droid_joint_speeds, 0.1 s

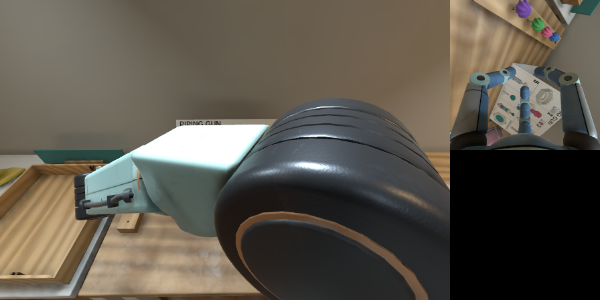R joints -56 21 100 -60 44 103, 418 405 976, 61 2 -79, 78 -14 60, 37, tips 0 -26 147, 23 14 146, -23 13 146. Torso joints 191. Base. Head -6 42. Camera 60 202 1446, 74 -7 -67, -10 -100 0

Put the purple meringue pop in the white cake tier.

[-0.20, 0.38, -0.26, -0.51, -0.22, 0.07, 0.74, 0.000, 0.000, 0.000, 0.000, 0.000, 0.000, 0.000, 0.000, 0.000, 0.000, 0.000, 0.000, 0.00, 0.00, 0.00]
